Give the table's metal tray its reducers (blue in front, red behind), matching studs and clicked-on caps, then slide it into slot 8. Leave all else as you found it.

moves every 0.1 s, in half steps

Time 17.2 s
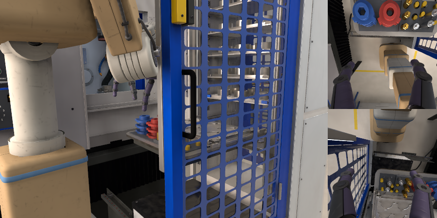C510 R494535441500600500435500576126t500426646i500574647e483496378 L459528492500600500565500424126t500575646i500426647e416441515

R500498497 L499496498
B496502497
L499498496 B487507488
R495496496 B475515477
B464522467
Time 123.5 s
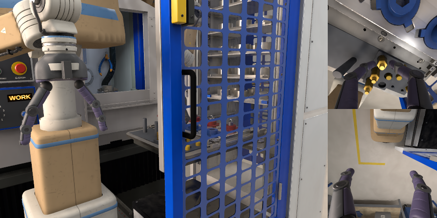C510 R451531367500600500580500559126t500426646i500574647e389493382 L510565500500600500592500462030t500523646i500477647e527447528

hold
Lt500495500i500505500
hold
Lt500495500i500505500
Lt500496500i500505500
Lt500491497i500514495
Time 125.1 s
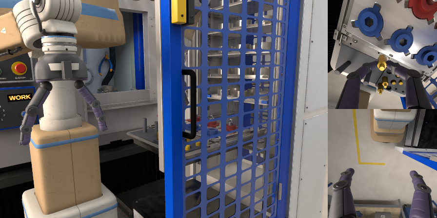C510 R451531367500600500580500559126t500426646i500574647e389493382 L512551522500600500592500461015t500515645i500484646e534429524

L507496619
L506504615500502500500
L503514591
L501520558
L500514530
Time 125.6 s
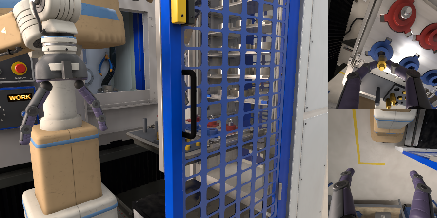C510 R451531367500600500580500559126t500426646i500574647e389493382 L514555547499600499592500460015t500515645i500484646e530434528

L498504510
hold
L496496498501500499500
hold
hold
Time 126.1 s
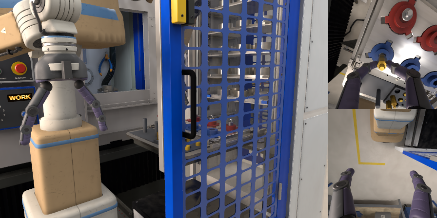C510 R451531367500600500580500559126t500426646i500574647e389493382 L514555548500600500592500460015t500515645i500484646e529435529

L498504504499500501500
L498510504
L499514501499500501500
L500512500
hold
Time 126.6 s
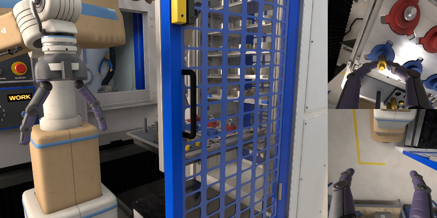C510 R451531367500600500580500559126t500426646i500574647e389493382 L514558548499600499592501460015t500515645i500484646e528437530

L497500500
hold
hold
L496508501
L496520501
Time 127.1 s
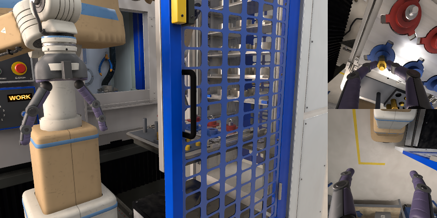C510 R451531367500600500580500559126t500426646i500574647e389493382 L514560548499600499592501460015t500515645i500484646e527438531

L497522500
L499518501t500476488i500536479
L499508501t500492497i500514495
Lt500501500i500499500
Lt500503500i500497500
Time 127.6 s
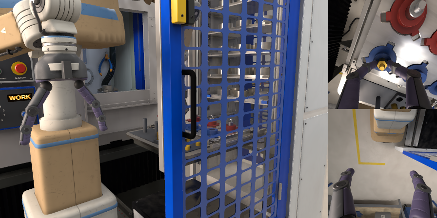C510 R451531367500600500580500559126t500426646i500574647e389493382 L514564548499600499592501460018t500517645i500483646e525441532

Lt500504500i500496500
Lt500506500i500495500
L497498500
hold
L496494498t500501501
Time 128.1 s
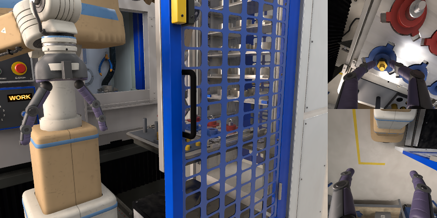C510 R451531367500600500580500559126t500426646i500574647e389493382 L514564548499600499592501460030t500524645i500477646e525441532

L497480497
L494464490i500501500
L488456462
L482460431
L477470408
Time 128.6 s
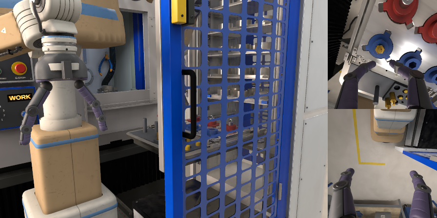C510 R451531367500600500580500559126t500426646i500574647e389493382 L512556539499600500592501460030t500524646i500478646e530435528

L476478401499498499500
L475486399i500499500
L475490399
L474496398500500500500
L474498401
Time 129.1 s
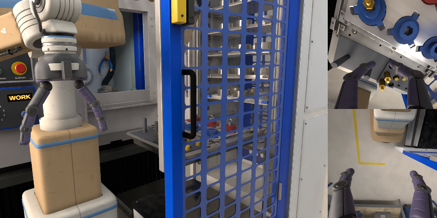C510 R451531367500600500580500559126t500426646i500574647e389493382 L506554513500600500592500461031t500524646i500477646e532433526

L474502401500498500500
L476506406
L482512425
L488516450
L492512475
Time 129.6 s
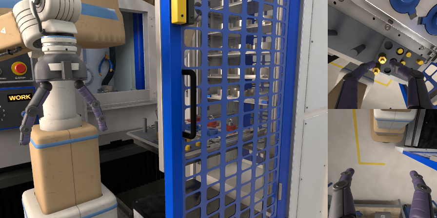C510 R451531367500600500580500559126t500426646i500574647e389493382 L502556495500600500592500461031t500524646i500477646e529445527

hold
hold
hold
L499516501
L499532501
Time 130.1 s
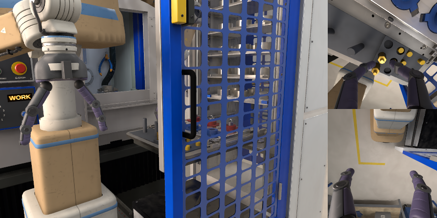C510 R451531367500600500580500559126t500426646i500574647e389493382 L502558494500600500592500461031t500524646i500477646e528447527

L497538500
L496532501
L496518501
L497504500501500499500
hold
